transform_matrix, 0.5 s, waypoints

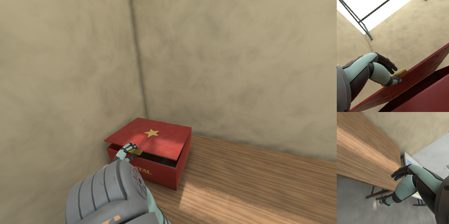R 407 -239 1023, 0 0 -100, 97 25 0, 62, tips 12 2 105, 18 76 105, 4 76 105. L 138 560 1033, 86 38 -34, -27 -23 -93, 19, tips 13 -23 105, 18 -54 105, 3 -54 105. Base. Head 60 29. Camera 58 79 1495, 42 76 -50, 87 -50 -4
right matrix: -0.252 0.968 0.000 0.407 0.968 0.252 0.002 -0.239 0.002 0.001 -1.000 1.023; gripper: 0.062; thumb: 0.012 0.002 0.105; index: 0.018 0.076 0.105; middle: 0.004 0.076 0.105
left matrix: 0.433 -0.271 0.860 0.138 -0.896 -0.232 0.378 0.560 0.097 -0.934 -0.343 1.033; gripper: 0.019; thumb: 0.013 -0.023 0.105; index: 0.018 -0.054 0.105; middle: 0.003 -0.054 0.105
base: 0.000 0.000 0.000
head: 1.052 0.498

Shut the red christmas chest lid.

right matrix: -0.244 0.970 0.001 0.407 0.970 0.244 0.003 -0.238 0.003 0.002 -1.000 1.023; thumb: 0.013 0.002 0.105
left matrix: 0.424 -0.238 0.874 0.136 -0.901 -0.209 0.380 0.557 0.092 -0.949 -0.303 1.016; gripper: 0.015; thumb: 0.013 -0.027 0.104; index: 0.018 -0.055 0.105
head: 1.050 0.499
